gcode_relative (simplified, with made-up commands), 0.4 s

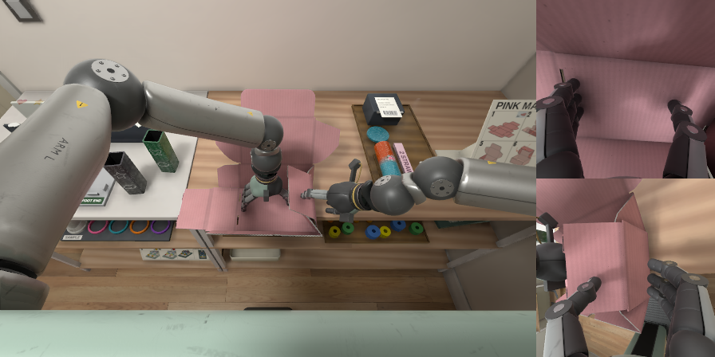R 451 -144 974, 42 40 -82, -1 -90 -44, 67, tips 0 -45 145, 23 40 147, 0 40 147, -23 40 147. L 495 4 878, 0 0 -100, -1 -100 0, 126, tips 0 73 145, 23 -72 146, 0 -72 146, -23 -72 146. Base. Head 0 56. Camera 124 -2 1563, 56 0 -83, 0 -100 0

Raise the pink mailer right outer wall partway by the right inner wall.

T1 G91 G1 X0.0 Y-6.8 Z0.9 A-3.8 B2.9 C1.2 S82.1
T1 M100 (thumb) 0.0 -5.8 -0.6
T1 M100 (index) 0.0 6.0 0.0
T1 M100 (middle) 0.0 6.0 0.0
T1 M100 (ring) 0.0 6.0 0.0
T2 G91 G1 X-0.4 Y-0.4 Z0.2 A0.0 B0.0 C0.0 S123.9
